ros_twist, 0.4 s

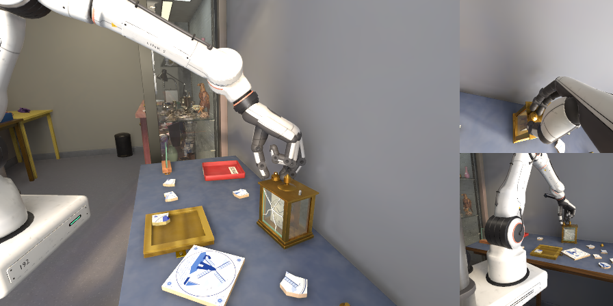R 725 164 157, -1 2 -100, 100 -6 -1, 25, tips 21 43 176, 33 90 178, 9 89 177, -14 57 94, -30 55 84. Base. Camera 627 -439 398, -4 95 -30, 100 4 -1

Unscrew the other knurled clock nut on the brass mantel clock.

twist: {linear: {x: 0.003, y: 0.000, z: 0.000}, angular: {x: -0.01, y: -0.01, z: -0.30}}
gripper: {position: 0.025}
thumb: {thumb_x: 0.000, thumb_y: 0.000, thumb_z: 0.000}
index: {index_x: 0.000, index_y: 0.000, index_z: 0.000}
middle: {middle_x: 0.000, middle_y: 0.000, middle_z: 0.000}
ring: {ring_x: 0.000, ring_y: 0.000, ring_z: 0.000}
little: {little_x: 0.000, little_y: 0.000, little_z: 0.000}
cmd_vel: {linear: {x: 0.000, y: 0.000}, angular: {z: 0.000}}
